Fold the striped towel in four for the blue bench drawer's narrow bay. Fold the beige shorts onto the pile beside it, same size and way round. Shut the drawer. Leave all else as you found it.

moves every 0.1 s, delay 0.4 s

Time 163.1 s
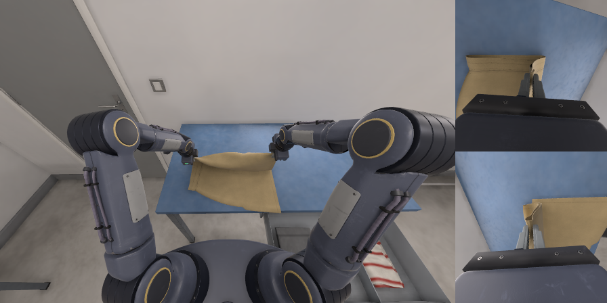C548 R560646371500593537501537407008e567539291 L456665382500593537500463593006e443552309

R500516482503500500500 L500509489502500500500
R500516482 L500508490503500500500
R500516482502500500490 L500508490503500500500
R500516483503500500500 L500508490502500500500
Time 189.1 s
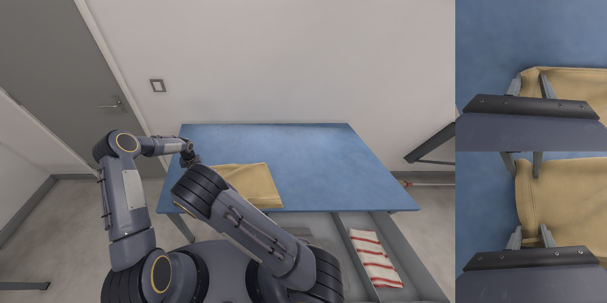C548 R461688348502585552599492510031e490572289 L457689379509600500599491510031e425581326

R506503499499500497500 L505504499500500498500e494508501
R507504499500501496493 L504504499500500497493e492508500
R506504499500501496500 L504504499500500496500
R506504499499500495492 L503504499500499496492
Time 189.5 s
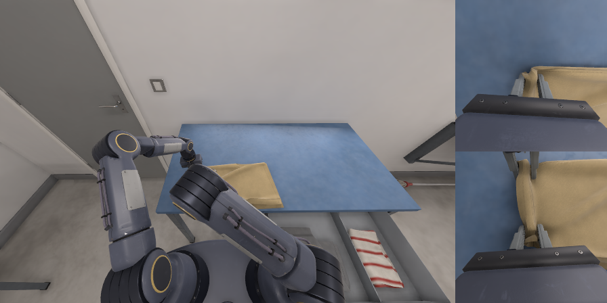C548 R462688348503585553599489511021e489572288 L458689380511599500599489510020e424581326

R507504499499500497492 L504504499500500498492
R507504498499500499494 L505504499500500499495
R506504498499500499494 L504504499500500500495
R505504498499500499495
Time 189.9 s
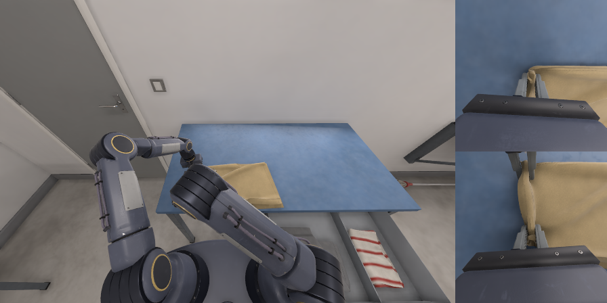C548 R463688349508584553598484510012e490572289 L459689380517599500598483510009e421583325

R504504498499501500495
R504504498499501500495
hold
hold
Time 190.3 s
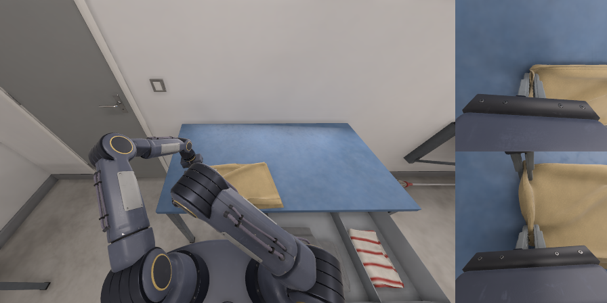C548 R464688349509584554598483510010e490572289 L460689380518598500598482510007e421583325

R504499498499500499500 L502499499500500499500
R505494498499500498500 L504493499
R507489498500500497500 L505488500500500498500
R507486498 L506485500501500498500
R508482499500500498500 L507482500501500498500
R509480500500501498500 L509480500
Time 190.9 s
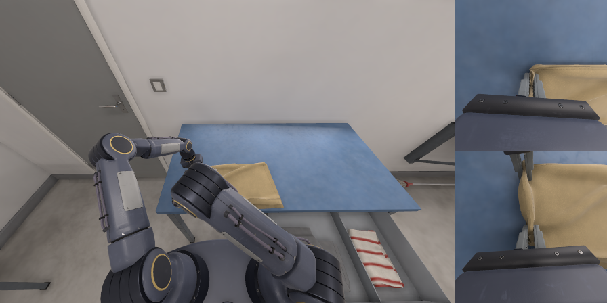C548 R465687349510584553598482510009e491571289 L460688379519598500598481510007e420582324

R511479501500501498500 L511479501500500498500
R513478501500500498500 L513478501
R515478501500500498500 L514477502500500498500
R515479501 L515478502
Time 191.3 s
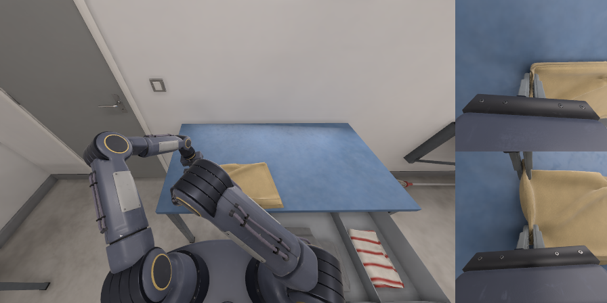C548 R467681348513584553597479510008e494566288 L463682379521598501597479510007e420579322

R515480501500500501500 L514480502500500502500
R514481501500500504500 L514481501500500504500
R515482501499500506500 L515482501500500506500
R515482501499500506500 L514482502500500506500
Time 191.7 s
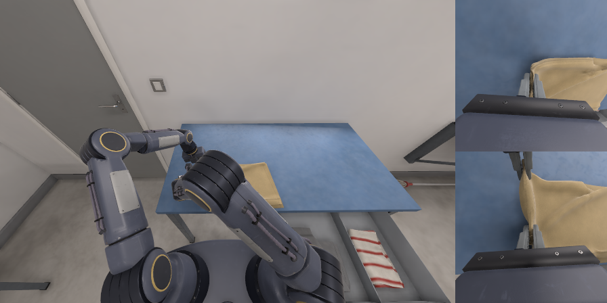C548 R472672349515583553597476510008e500559288 L468673380524597501597476510007e422575321

R516483502499500506500 L515482502500500506500
R516484501499500506500e525485502 L515483502499500506500
R517484501499501506500e526486502 L517484502499500506500
R516485502500501505500e524487501 L517486501500500506500
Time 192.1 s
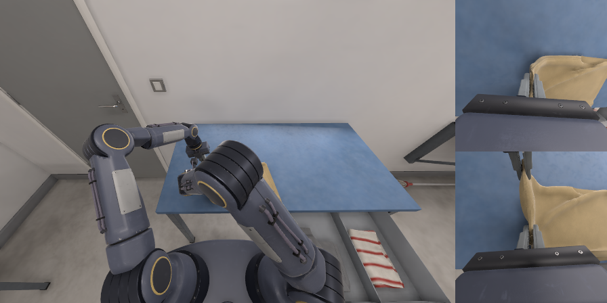C548 R478664350509584553598483510008e508551287 L473666381518598500598482510007e429570321

R511490501500500503500e515492501 L511490500500500504500
hold
L500499500
hold
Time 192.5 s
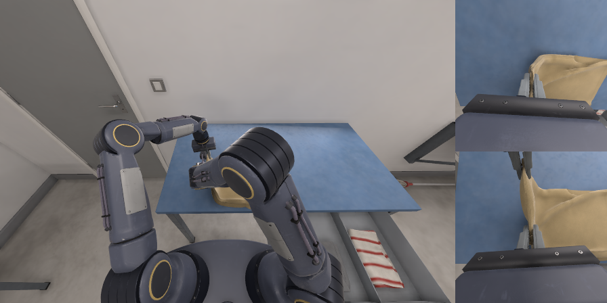C548 R484657351503585552599491510007e519545287 L480659382510600499599491510007e437568322

hold
hold
B500497500
B501489500
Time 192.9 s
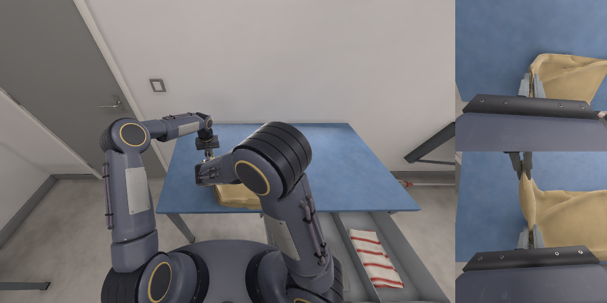C548 R486656351501586552599493510007e520544287 L481657382507600499599493510007e438568322

B501476500
R504499499500500501500 B502463500
B502452500
B503445501
B503439501
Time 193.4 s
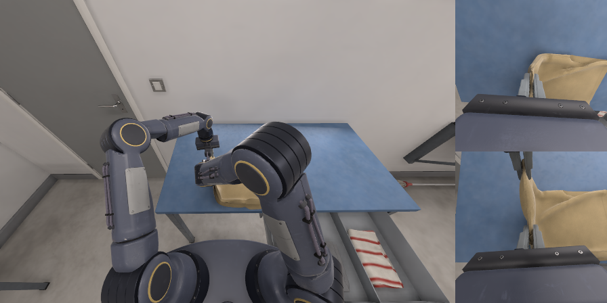C548 R486656352501585552599492510007e523544287 L482657383508600499599493510007e441568323

B504435501
B504432500
B503435500
B503441500
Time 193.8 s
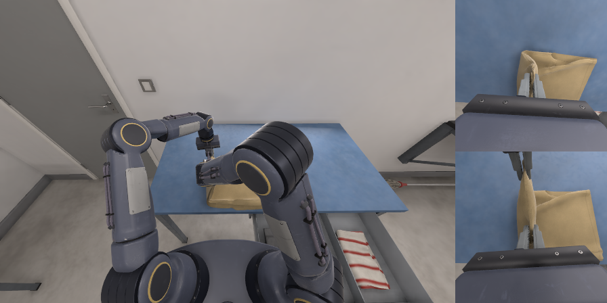C548 R486656352501585552599493510007e523544287 L482657382507600499599493510007e442568323

B503447500
B502457500
R499500499 L499500499 B501467500
B501480500
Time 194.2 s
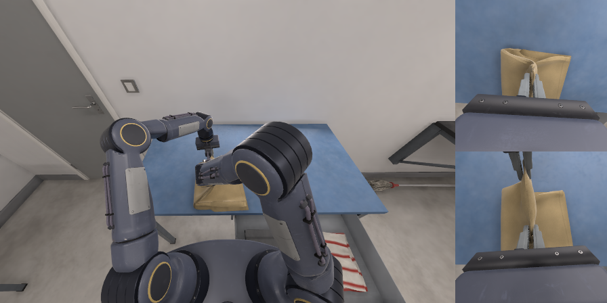C548 R486656351501586552599493510007e522544287 L481657382507600499599493510007e440568322

hold
hold
hold
hold
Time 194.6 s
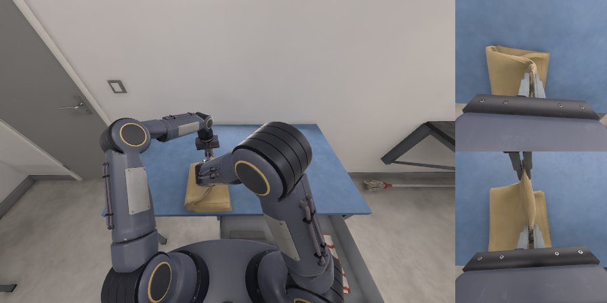C548 R486656351500585552599493510007e519544287 L481657382507600499599493510007e438568322

hold
L501499499
hold
hold
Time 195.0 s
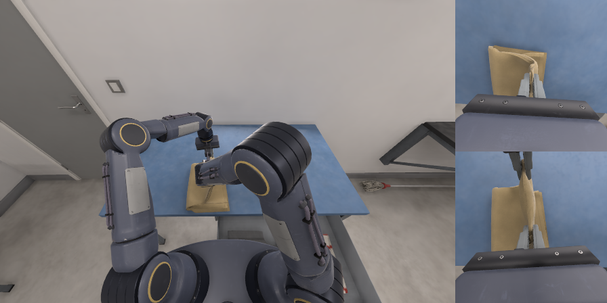C548 R486656351501585552599493510007e520544287 L481657382507600499599493510007e438568322

R506504500500500505500 L506503500500500505500
R511508502499500509500 L512508501499500509500
R515510502499500511500 L517511502499500512500
R515511502499500512500 L515511502499500512500
R513513500498500512500 L514511501499501512500
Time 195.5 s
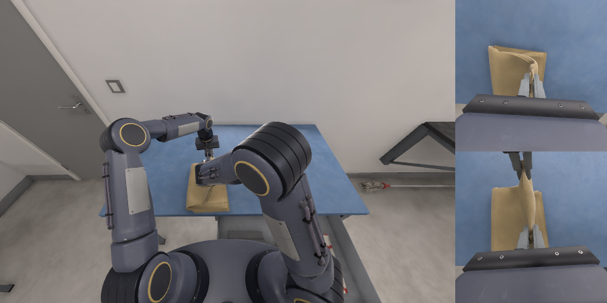C548 R486656352500585552599494510007e520544287 L481657382507600499599493510007e440568323

R513514500498500511500 L512512501500501512500
R513514501499500511500 L513514502500500511500
R512514501499500511500 L513515502499500511500
R513516502499500512500e479524514 L513517502499500511500
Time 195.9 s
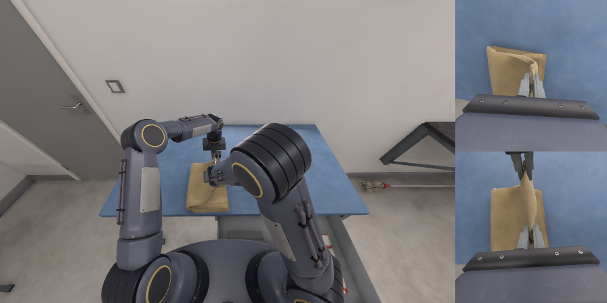C548 R491661353486585551599510510007e515545284 L487662383491600497599509510007e453573327

R513517502499500512500e486524521 L513517502499500512500
R511516502499500511500 L511516501500500512500
R509515501499500511500 L510516500500500511500
R508514500499500509500 L508514501500500509500
